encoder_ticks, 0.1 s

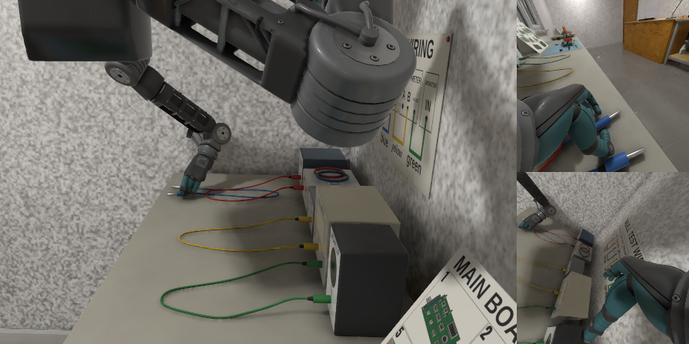R joints 50 40 -37 138 64 -97 18, 390 -96 464, 8 -10 -99, 60 80 -3, 96, tips 15 -12 123, 21 106 124, 4 106 125, -13 107 122. L joints -10 55 -20 69 85 -90 -115, 172 499 5, -41 13 -90, 29 96 0, 20, tips 17 -22 106, 17 -70 107, 6 -44 74, -10 -40 66. Torso joints 688. Base. Camera 59 -849 495, 25 92 -30, 97 -25 2
2615,2504,1624,3618,2771,939,2248,96,15,-12,123,21,106,124,4,106,125,-13,107,122,1931,2669,1821,2834,3019,1023,745,20,17,-22,106,17,-70,107,6,-44,74,-10,-40,66,688,0,0,2048

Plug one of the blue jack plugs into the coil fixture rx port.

2615,2504,1624,3618,2771,939,2248,96,15,-12,123,21,106,124,4,106,125,-13,107,122,1939,2663,1817,2824,3014,1023,741,18,17,-23,106,17,-69,107,6,-44,74,-10,-40,66,688,0,0,2048
